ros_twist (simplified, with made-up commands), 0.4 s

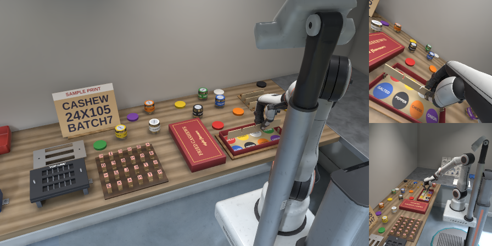R 454 -167 78, 7 4 -100, 100 -1 7, 0, tips 21 58 176, 34 75 178, 8 77 178, -14 60 80, -31 59 72. Camera -435 537 914, 74 -29 -61, -35 -93 1

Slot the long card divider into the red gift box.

twist: {linear: {x: -0.004, y: -0.003, z: -0.013}, angular: {x: 0.05, y: -0.01, z: -0.02}}
gripper: {position: 0.000}
thumb: {thumb_x: 0.000, thumb_y: 0.000, thumb_z: 0.000}
index: {index_x: 0.000, index_y: 0.000, index_z: 0.000}
middle: {middle_x: 0.000, middle_y: 0.000, middle_z: 0.000}
ring: {ring_x: 0.000, ring_y: 0.000, ring_z: 0.000}
little: {little_x: 0.000, little_y: 0.000, little_z: 0.000}
